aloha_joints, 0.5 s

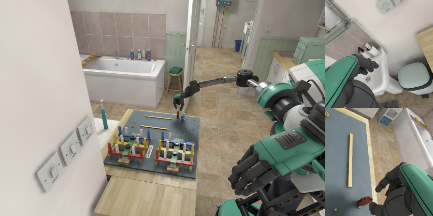R joints 55 89 -54 99 55 -67 65, 486 -547 97, 0 0 -100, 69 -73 -1, 11, tips 15 28 124, 15 66 126, 6 44 74, -10 40 66, -22 39 60. L joints 118 58 -55 86 -100 111 -157, 472 346 483, 0 0 -100, -100 0 0, 96, tips 15 12 123, 21 -106 124, 4 -106 125, -13 -107 122, -28 -104 102. Torso joints 251. Base. Camera 707 603 831, -8 -84 -53, -100 9 1
[2.065, 1.014, -0.957, 1.495, -1.750, 1.937, -2.735, 1.00, 0.015, 0.012, 0.123, 0.021, -0.106, 0.124, 0.004, -0.106, 0.125, -0.013, -0.107, 0.122, -0.028, -0.104, 0.102, 0.964, 1.550, -0.941, 1.735, 0.965, -1.162, 1.142, 0.12, 0.015, 0.028, 0.124, 0.015, 0.066, 0.126, 0.006, 0.044, 0.074, -0.010, 0.040, 0.066, -0.022, 0.039, 0.060, 0.251, 0.000, 0.000, 0.000]

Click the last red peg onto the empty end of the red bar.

[2.065, 1.014, -0.957, 1.495, -1.750, 1.937, -2.735, 1.00, 0.015, 0.012, 0.123, 0.021, -0.106, 0.124, 0.004, -0.106, 0.125, -0.013, -0.107, 0.122, -0.028, -0.104, 0.102, 0.924, 1.539, -0.969, 1.724, 0.934, -1.097, 1.165, 0.03, 0.015, 0.034, 0.124, 0.015, 0.059, 0.126, 0.006, 0.044, 0.074, -0.010, 0.040, 0.065, -0.022, 0.039, 0.060, 0.251, 0.000, 0.000, 0.000]
